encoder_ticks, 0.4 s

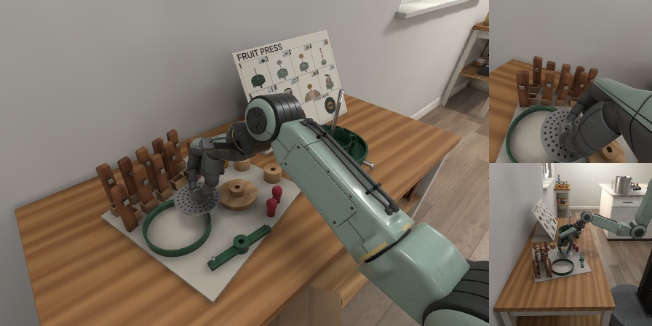R joints 5 5 105 13 -71 12, 629 38 106, 7 34 -94, 98 -18 1, 11, tips 19 36 148, 21 79 150, 8 54 76, -13 52 67. Torso joints 696. Base. Camera 231 245 518, 60 -51 -61, -66 -75 -1
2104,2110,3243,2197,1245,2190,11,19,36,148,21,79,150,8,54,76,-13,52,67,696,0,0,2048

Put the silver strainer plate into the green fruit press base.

2234,2140,3307,2247,1129,2122,0,21,54,143,23,61,145,8,54,76,-13,52,67,696,0,0,2048
